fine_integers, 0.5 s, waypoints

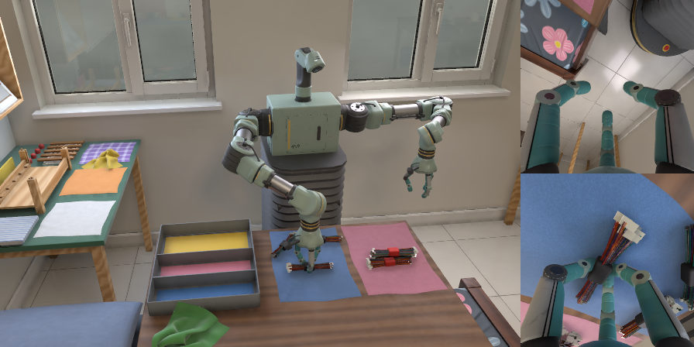R 563 -83 18, 0 0 -100, -100 3 0, 11, tips 0 -26 147, 5 5 147, -6 5 146. L 270 431 90, 0 0 -100, -50 -87 0, 55, tips 0 35 147, 31 -18 146, -31 -18 147. Base. Camera 1696 -364 973, -88 10 -47, 12 99 -2
56330,-8299,1758,21835,-22547,25,1146,0,-2617,14735,524,525,14658,-588,484,14624,26964,43087,9027,-30346,8092,-5,5505,0,3517,14685,3105,-1799,14634,-3089,-1752,14664,0,0,0

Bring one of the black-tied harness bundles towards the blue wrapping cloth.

56322,-8294,1740,21840,-22551,28,4463,0,-3827,14633,2745,1542,14646,-3114,1802,14619,26947,43103,9027,-30348,8091,-7,5495,0,3516,14690,3080,-1778,14627,-3080,-1739,14668,-2,3,4
